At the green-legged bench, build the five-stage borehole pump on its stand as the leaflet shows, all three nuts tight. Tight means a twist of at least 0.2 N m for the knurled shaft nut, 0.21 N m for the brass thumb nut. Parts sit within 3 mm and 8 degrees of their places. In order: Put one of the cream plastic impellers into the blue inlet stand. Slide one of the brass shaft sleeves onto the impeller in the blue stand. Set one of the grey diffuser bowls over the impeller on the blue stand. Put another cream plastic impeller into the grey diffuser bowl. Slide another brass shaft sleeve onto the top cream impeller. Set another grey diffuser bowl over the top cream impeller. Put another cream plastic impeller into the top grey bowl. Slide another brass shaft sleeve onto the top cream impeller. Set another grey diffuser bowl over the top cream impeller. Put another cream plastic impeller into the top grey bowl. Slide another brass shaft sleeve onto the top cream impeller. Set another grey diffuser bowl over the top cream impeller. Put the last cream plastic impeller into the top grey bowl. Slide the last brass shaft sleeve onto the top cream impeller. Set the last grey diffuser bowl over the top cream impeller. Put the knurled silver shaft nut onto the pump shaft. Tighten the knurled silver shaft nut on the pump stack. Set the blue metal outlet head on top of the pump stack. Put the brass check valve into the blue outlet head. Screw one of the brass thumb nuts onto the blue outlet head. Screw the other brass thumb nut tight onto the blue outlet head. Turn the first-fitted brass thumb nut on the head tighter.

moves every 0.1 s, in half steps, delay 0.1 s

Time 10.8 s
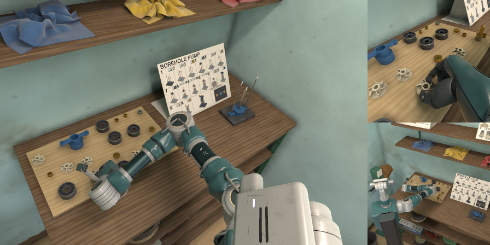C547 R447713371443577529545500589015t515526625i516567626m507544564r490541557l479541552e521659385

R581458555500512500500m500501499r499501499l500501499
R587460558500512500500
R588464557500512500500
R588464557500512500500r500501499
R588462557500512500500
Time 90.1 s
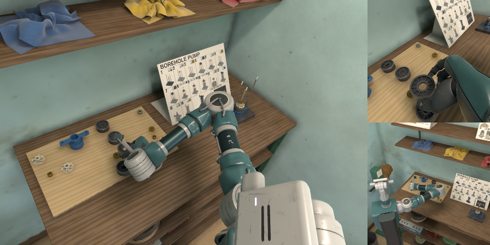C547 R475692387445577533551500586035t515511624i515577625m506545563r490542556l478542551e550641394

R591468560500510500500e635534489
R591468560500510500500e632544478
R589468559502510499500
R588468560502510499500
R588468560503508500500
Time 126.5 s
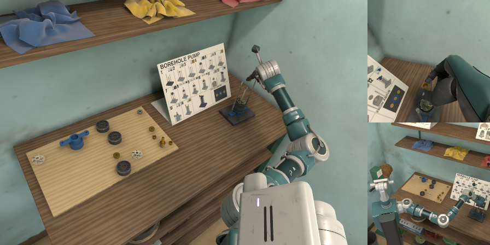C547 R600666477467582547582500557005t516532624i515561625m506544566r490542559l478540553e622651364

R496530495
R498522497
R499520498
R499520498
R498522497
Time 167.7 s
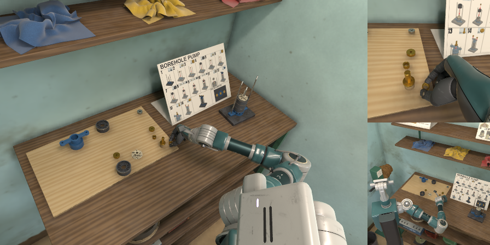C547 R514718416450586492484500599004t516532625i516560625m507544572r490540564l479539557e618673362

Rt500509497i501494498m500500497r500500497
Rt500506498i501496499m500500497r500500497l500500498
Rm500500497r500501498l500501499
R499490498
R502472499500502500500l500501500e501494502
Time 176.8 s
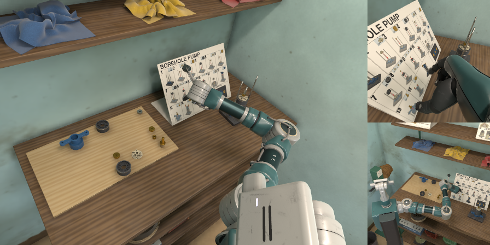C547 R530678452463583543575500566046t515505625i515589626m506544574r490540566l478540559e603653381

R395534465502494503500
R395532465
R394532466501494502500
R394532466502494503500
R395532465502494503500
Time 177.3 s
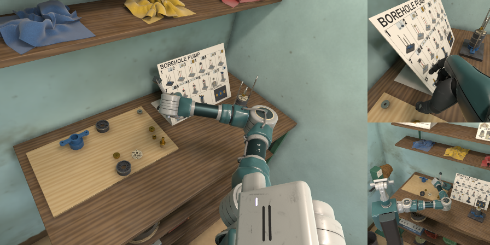C547 R503687444460581543572500569046t515505625i515589626m506544574r490540566l478540559e585647390

R395532465502494503500
R395532465
R397532463502496503500
R397532463502494503500
R398532465502494503500
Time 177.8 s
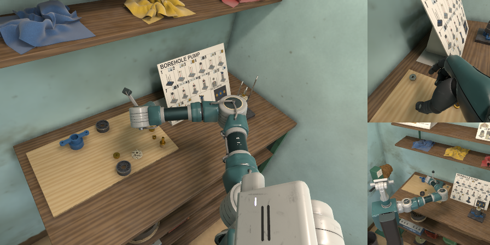C547 R475696436456579543569500572046t515505625i515589626m506544574r490540566l478540559e559644395

R398530465502494503500
R401530465
R407528466501494502500
R427522471e422492477
R452514481501496502500e444488481
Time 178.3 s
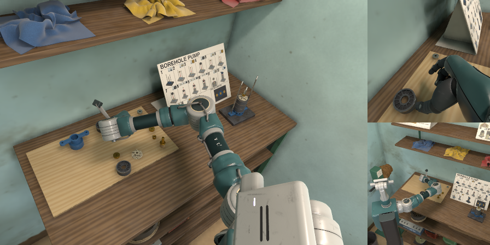C547 R449704428453578542566500575046t515505625i515589626m506544574r490540566l478540559e534646391

R476504490
hold
hold
hold
hold
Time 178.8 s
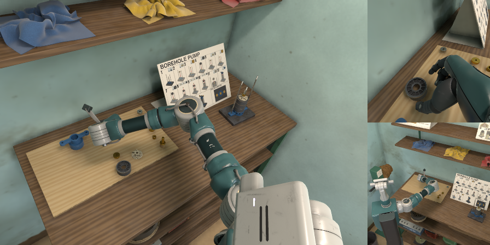C547 R442707426451577541565500576046t515505625i515589626m506544574r490540566l478540559e526644389

hold
R505496496
hold
hold
R503498498
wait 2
R494508505
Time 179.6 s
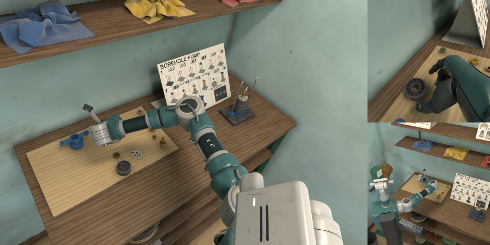C547 R442706426451577541565500576046t515505625i515589626m506544574r490540566l478540559e527644389

R485518513501502502500
R478528518
R480530517
R488530511
R496524505
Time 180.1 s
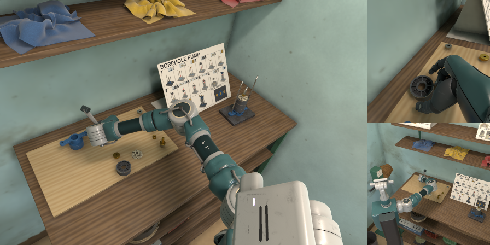C547 R438713430451577542565500576046t515505625i515589626m506544574r490540566l478540559e522647387

R500514500
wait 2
Ri500498500
Rt500503500i500496500
Ri500496500
Ri500496500
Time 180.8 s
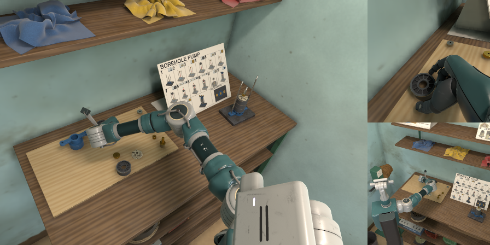C547 R437715431451577542565500576045t515505625i515587626m506544574r490540566l478540559e520648386

Rt500502500i500496500
Rt500502500i500496500
Rt500502500i500495500
Rt500503500i500495500
Ri500495500
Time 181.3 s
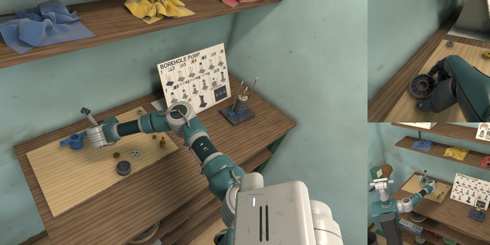C547 R437715431451577542565500576038t515509625i515580626m506544574r490540566l478540559e520648386

Rt500503500i500495500
Rt500501500i500498500
Rt501505499i501494499m500500499r500501499l501500499
Rt501510499i501490498m500500497r500500497l501500497
Rt501511499i501489498
Rt500513499i501488498m500500497r500500497
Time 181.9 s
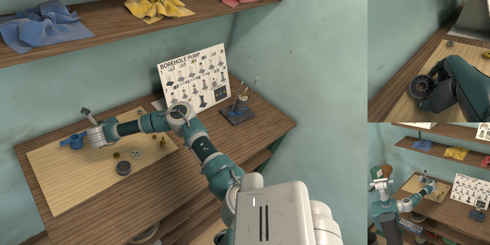C547 R437715431451577542565500576034t515510624i515577625m506544572r491540564l479540557e520648386

Rm500500497r500500497l500500498
Rm500500497l500500498
Rt501513499m500500497r499500497l500501498
hold
R503494498m500500497r500501497l500501498
R506478498
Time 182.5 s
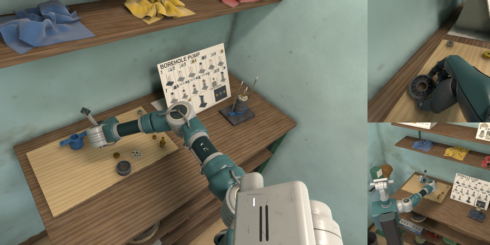C547 R437715431451577542565500576034t515511624i515576625m506544567r490540559l479541554e520648386

R513458501m500500497r500501498l500501498
R539444509501502502500
R569440517500504500500
R591440523500504500500m500501498r500501499l500500499
R596442524500504500500
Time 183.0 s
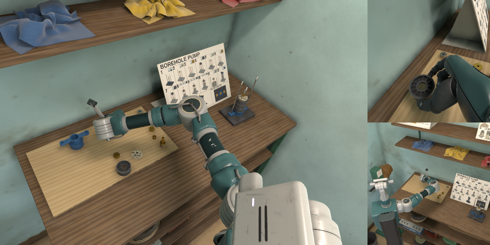C547 R447704433452577543567500575034t515511624i515576625m506544564r490541557l478542552e529644390

R598444526500506500500
R595442525500506500500r499502499
R596444524500506500500
R596442524
R598444526500506500500
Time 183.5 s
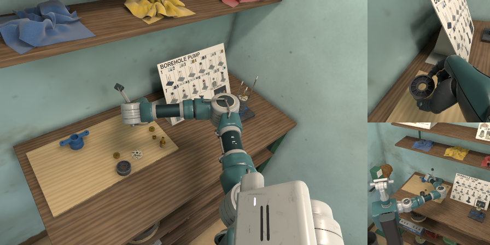C547 R472690440454577545570500572034t515511624i515576625m506545562r490543556l478542551e555642395

R598444526500506500500
R596444524500506500500
R596442524e580526481
R598442523502506499500e575530481
R598444523500506500500
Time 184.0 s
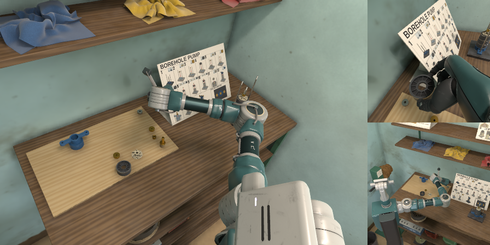C547 R496676447455577546572501569034t515511624i515576625m506545562r489543556l478542551e578646392

R596446524500506500500
R596444524501506502500
R596444524503506500500e551524475
R596442524502506499500e547524476
R596444524500506500500e536522479
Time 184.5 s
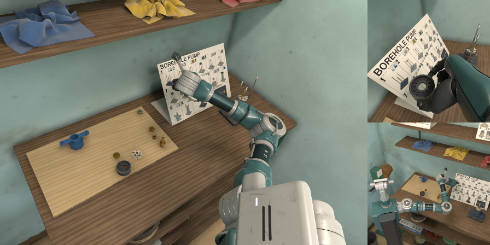C547 R519663453457576549576501566034t515511624i515576625m506545562r489543556l478542551e594653386

R596446524e536506479
R596450524500506500500e542494477
R599456525e538496477
R599468525502504499500e538504475
R602482525501504502500e536514471
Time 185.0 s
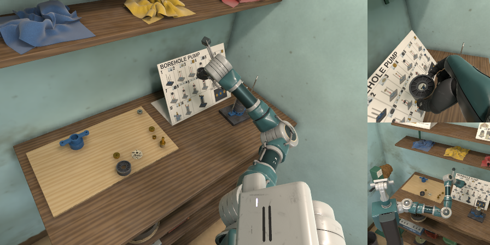C547 R546649460460577550578501562034t515511624i515576625m506545562r489543556l478542551e604655380

R602498525500506500500e534514473
R600508526e535514470
R598516526502504499500e534518468
R596516524e527514473
R596518524502504499500e524512475
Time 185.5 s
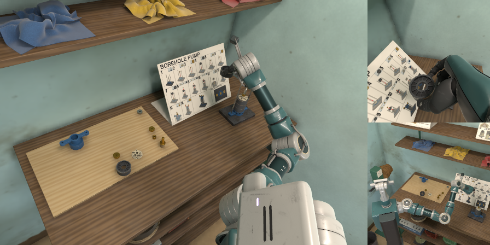C547 R573650467461576552580501559034t515511624i515576625m506545562r489543556l478542551e613658372

R596518524500504500500e521510478
R595518525500504500500e516510481
R588516523e513508483
R572514517502504499500e509504489
R550508511e504502495
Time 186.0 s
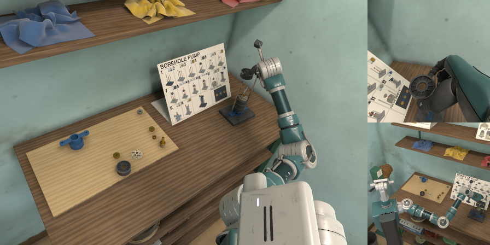C547 R597655474462577552582501558034t515511624i515576625m506545562r489543556l478542551e619661366

R524502505
R506500501
hold
hold
hold
hold
